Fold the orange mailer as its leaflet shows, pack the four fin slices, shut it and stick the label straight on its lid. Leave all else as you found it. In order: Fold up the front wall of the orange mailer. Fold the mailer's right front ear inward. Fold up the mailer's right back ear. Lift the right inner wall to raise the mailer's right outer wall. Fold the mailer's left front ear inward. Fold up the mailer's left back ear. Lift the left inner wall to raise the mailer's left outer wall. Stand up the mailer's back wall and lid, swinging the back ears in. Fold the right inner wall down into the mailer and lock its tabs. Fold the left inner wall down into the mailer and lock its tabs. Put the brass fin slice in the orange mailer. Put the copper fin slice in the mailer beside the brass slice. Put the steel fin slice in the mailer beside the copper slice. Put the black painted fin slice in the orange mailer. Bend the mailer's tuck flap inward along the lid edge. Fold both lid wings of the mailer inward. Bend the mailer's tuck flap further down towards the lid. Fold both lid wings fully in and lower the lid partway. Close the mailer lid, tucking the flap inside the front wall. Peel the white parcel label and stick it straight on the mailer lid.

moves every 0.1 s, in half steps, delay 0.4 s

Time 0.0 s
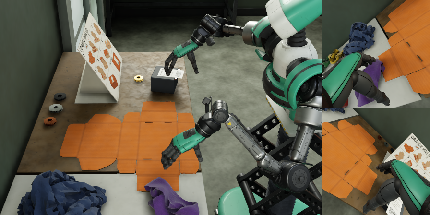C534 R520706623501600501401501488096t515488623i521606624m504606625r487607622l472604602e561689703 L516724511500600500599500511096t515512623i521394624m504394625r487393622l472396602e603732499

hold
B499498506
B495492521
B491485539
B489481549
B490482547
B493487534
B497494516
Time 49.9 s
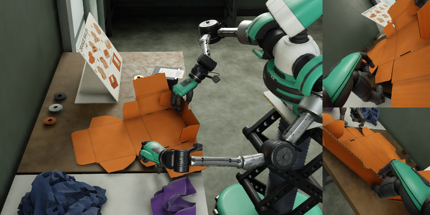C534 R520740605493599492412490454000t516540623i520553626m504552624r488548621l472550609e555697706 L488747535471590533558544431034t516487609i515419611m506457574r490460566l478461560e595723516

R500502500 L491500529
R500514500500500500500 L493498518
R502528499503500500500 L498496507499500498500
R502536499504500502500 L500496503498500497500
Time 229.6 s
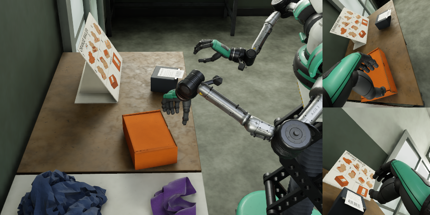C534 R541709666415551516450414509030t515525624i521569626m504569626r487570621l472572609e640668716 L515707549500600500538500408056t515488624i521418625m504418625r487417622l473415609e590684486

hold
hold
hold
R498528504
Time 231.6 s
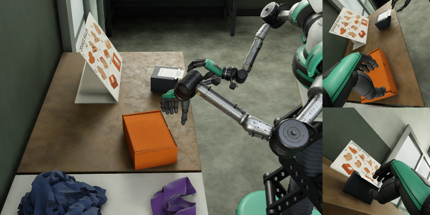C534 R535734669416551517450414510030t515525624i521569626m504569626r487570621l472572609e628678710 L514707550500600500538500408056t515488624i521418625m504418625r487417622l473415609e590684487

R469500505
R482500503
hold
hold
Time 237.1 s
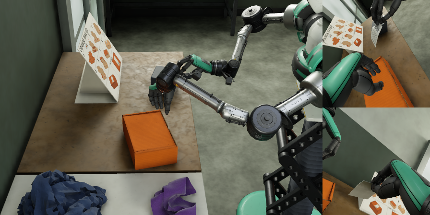C534 R515705613415551493449414495000t515539623i522548625m504552625r488545620l473549610e601677693 L502710566501600500521499402020t515473624i521438626m504438625r487440622l473436609e575683506

R499498491 Lt500495500m500505500r500502500l500505500
R501498502t506520492 Lt500495500m500504500
R501500502 Lt500495500
Lt500495500
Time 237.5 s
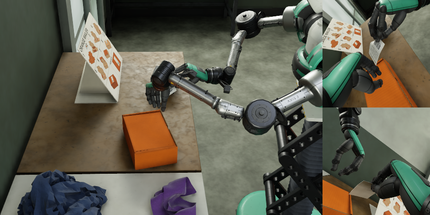C534 R510706596416551485450414490000t515539623i522548625m504552625r488545620l473549610e593678682 L499710570501600500518499402008t515467624i521445626m504444625r487447621l473442609e573682511

Lt500499499i500501499
Lt501490496i499506497m500503498 B502502502
Lt502480492i499511495m500505497 B509508506
Lt502479491i499512495m500505497 B518517512
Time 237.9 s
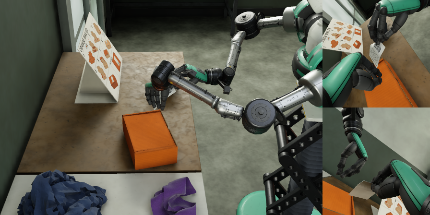C534 R510706594416551484450414490000t515539623i522548625m504552625r488545620l473549610e593679681 L499710570501600499518499402000t515462625i521449626m504449625r487449622l473447609e573682511

Lt502489496i499507497m500502499 B526525517
Lt501500500i499503499m501500500 B529528520
Lt501501500i500503499 B528527520
Li500503499 B523522516
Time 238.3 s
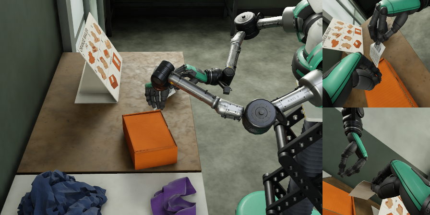C534 R510705594416551484450414490000t515539623i522548625m504552625r488545620l473549610e590679679 L499710570500600499519499402000t515459623i521449625m504451624r487449622l473447609e572682509

R508494507498500501500 B515514510
hold
hold
R508496507
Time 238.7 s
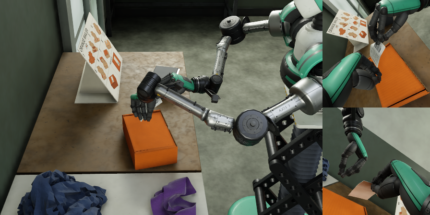C534 R495706574417552479450415487000t515539623i522548625m504552625r488545620l473549610e573679667 L485711550501600500524500403000t515458624i521448626m504451624r487449622l473447609e564682496

hold
hold
hold
hold
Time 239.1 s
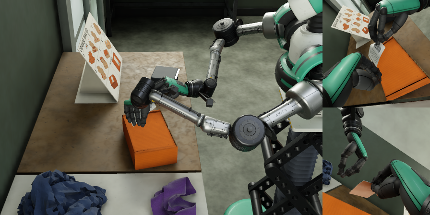C534 R491706569417551478450414486000t515539623i522548625m504552625r488545620l473549610e567679662 L483710544501600500526500403000t515459623i521449625m505451624r487449622l473447609e561682491

hold
hold
hold
R499520496
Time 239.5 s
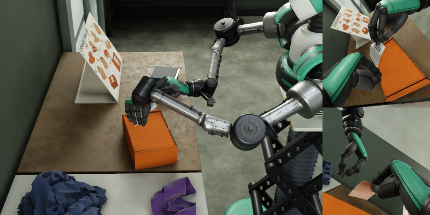C534 R492706569417551478450414486000t515539623i522548625m504552625r488545620l473549610e567679662 L483710544501600500526499403000t515459623i521449625m505451624r487449622l473447609e561682491

R499542491500502500500
R501548492t507520492i498492497
R505542496500502500500
R508538501e503514490
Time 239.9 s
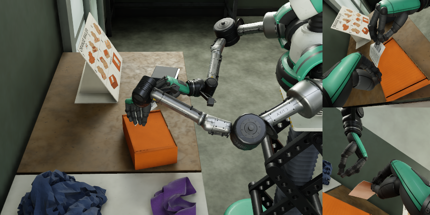C534 R492706570417551478451414486000t515539623i522548625m504552625r488545620l473549610e567679662 L483710545501600500526499403000t515459623i521449625m505451624r487449622l473447609e561682491

R514534502e504512495
R518532504e504512499
R519532506i500489495
R518532507
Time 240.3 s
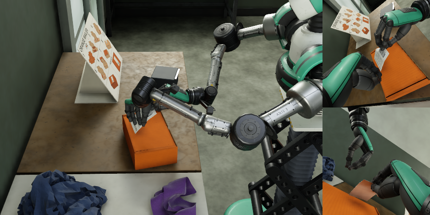C534 R492715568417551479450414487000t515540623i520550625m504552624r488545620l473549610e568684659 L483710545501600500526499403000t515459623i521449625m505451624r487449622l473447609e561682491

R516532505
R515534504t505517493i498486495
R511530502
R506520501
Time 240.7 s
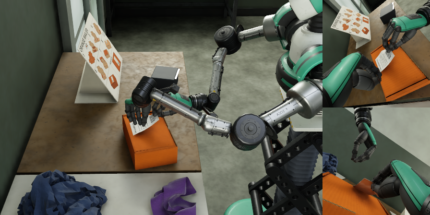C534 R495722569417551479450414487000t516541623i520551626m504552624r488545620l473549610e569687659 L483710545501600500526499403000t515459623i521449625m505451624r487449622l473447609e561682491

hold
Rt504516493r501497499
hold
L500502503
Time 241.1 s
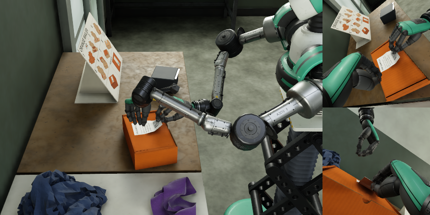C534 R499728570417551479450414487000t517542623i521552626m504552624r488546621l473549610e571690658 L483710545501600500526499403000t515459623i521449625m505451624r487449622l473447609e561682491

R498500501500498500500 L499508523
R498500504 L497518547
R496500505500496500500t503516493r501496498 L496524565
R496500505500496500500 L497528574
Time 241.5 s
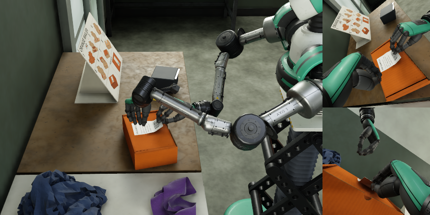C534 R499729570417551479451414487000t517541623i520551626m504552624r488547621l473549610e571691658 L483710545501600500526499403000t515459623i521449625m505451624r487449622l473447609e561682491

L499532573
L500536564
Rt502516493m500497499 L503540545
L507544527
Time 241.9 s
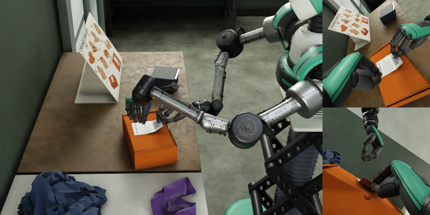C534 R499729570417551477451414486000t517541623i520551626m504552624r488546621l473549610e571690659 L483713553501600500526499403000t515459623i521449625m505451624r487449622l473447609e560683496

L509546513
L508540507
Rt501516494r501496498 L506532501
L502522499
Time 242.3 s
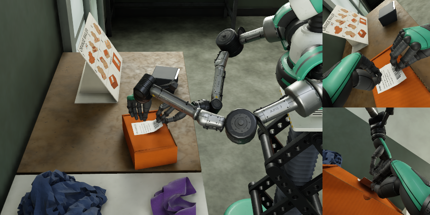C534 R499729571417551476451414485000t517541623i520551626m504551624r488546621l473549610e571690660 L483721566501600499526499403000t515459623i521449625m505451624r487449622l473447609e558686503

L500518497
L501522494
Rt500518493i500489496m500499500r501495497 L501520494498500501500
Lt501488496i500507498m500503499
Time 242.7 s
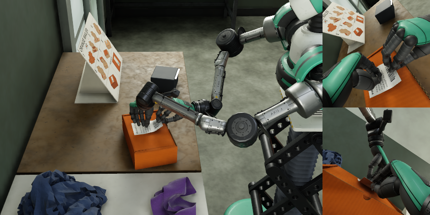C534 R499729571417551476451414485000t517541623i520551626m504551624r488546621l473549610e571690660 L485729568501600500526500403000t515459623i521449625m505451624r487449622l473447609e560690504

Lt503478491i499513495m500505498
Lt504474488i498515493m500506497
R500496500t499514495i498492497r500496497
R500494500t500505498i499498499m500500499r500498499 Lt504477489
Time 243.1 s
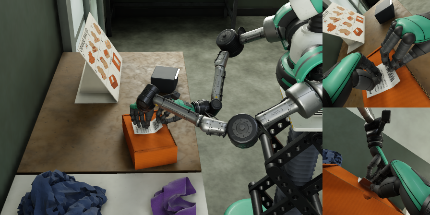C534 R499730571417551476451414485000t517539624i521550625m504550624r488548622l473549610e571690660 L485730568500600501526501403000t515459623i521450625m505451624r487449622l473447609e561690504

R500492500t500499500i500501500m500501500r500501500
R500490500t500499500i501502501m500502500l500502500e497490502 Li496513494
R501490502t500500499i501503501m500503500r500503500l500503500
Rt499500499i500505501m500503500r500503500l500504500
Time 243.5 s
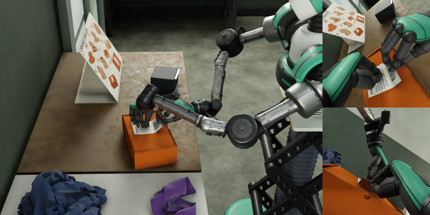C534 R498730571417551476451414485000t517539624i522549625m504551624r488548621l473549610e571690660 L484730568499600501526501403000t514455622i523451625m504451624r487449622l473447609e561690504

R503496500t499497499i500508501m500506501r500508500l500506500 Lt502489495i495504498m501504499
R507496500t497492499i500512500m500510501r500515501l500511500 Lt501497498i496501499m500502499
R511496502t496492499i500514501m500509501r500512500l500513500 Lt500503500i498499500m500500501
R514496505t496495499i500511500l500508500 Lt500506501i500498501m500500501
